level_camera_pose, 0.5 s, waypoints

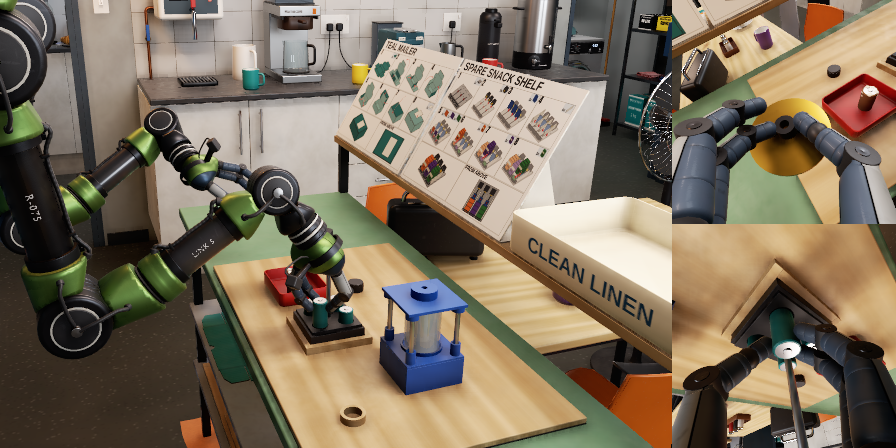R -19 553 1080, 5 94 34, -91 -10 40, 17, tips 0 -17 144, 12 17 147, -12 16 146. L -174 471 1415, 90 44 1, -16 33 -93, 19, tips 0 17 146, 12 -24 147, -12 -13 145. Base. Camera 644, 0 35 94, 100 -1 0
R495638520505594534409490540017t500500500i500500500m500500500 L457618604590544501484533407019t500500500i500500500m500500500 B500500500

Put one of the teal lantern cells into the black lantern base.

R495642520505594534409490540002t500512496i500486494m500490496 L457618604590544501484533407004t500495498m500509496
